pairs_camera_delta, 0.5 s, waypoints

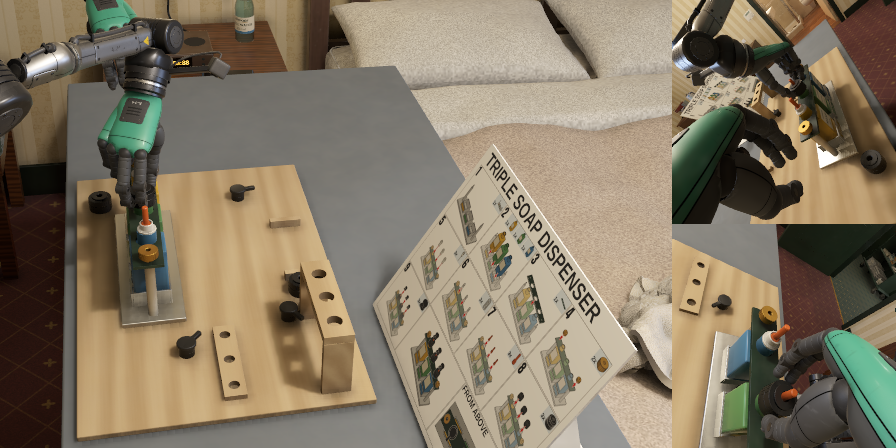R -277 -48 1385, -6 84 54, -21 52 -83, 39, tips 14 19 125, 24 72 125, 6 74 126, -10 42 58, -22 41 53. L -357 -236 1557, 14 93 35, -38 -28 88, 20, tips 15 -29 125, 24 -64 125, 6 -64 126, -10 -40 66, -21 -39 59. Base. Camera 902, 4 -82 -56

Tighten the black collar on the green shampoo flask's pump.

R: position x=+0 y=-3 z=-1 rotation rx=+1.3 ry=-13.1 rz=-9.2 grip=+1 thumb thumb_x=+0 thumb_y=+0 thumb_z=-1 index index_x=+0 index_y=+1 index_z=+0 middle middle_x=+0 middle_y=+0 middle_z=-1 ring ring_x=+0 ring_y=-1 ring_z=+7 little little_x=+1 little_y=-1 little_z=+5 | L: position x=+0 y=+0 z=+0 grip=-1 thumb thumb_x=+0 thumb_y=+0 thumb_z=+0 middle middle_x=+0 middle_y=+0 middle_z=+0 ring ring_x=+0 ring_y=+0 ring_z=+0 little little_x=-1 little_y=+0 little_z=-1 | base forward=+0 left=+0 turn_left=+0.0
